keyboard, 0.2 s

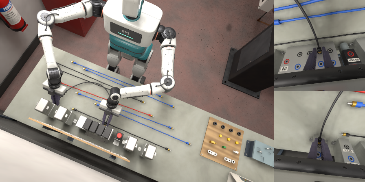R -392 1181 288, -16 89 -42, 93 0 -37, 12. L -65 1180 161, -22 82 -53, 93 1 -37, 21. Base. Camera 1241, 11 94 31, 99 -12 0

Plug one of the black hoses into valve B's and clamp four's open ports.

R> z15
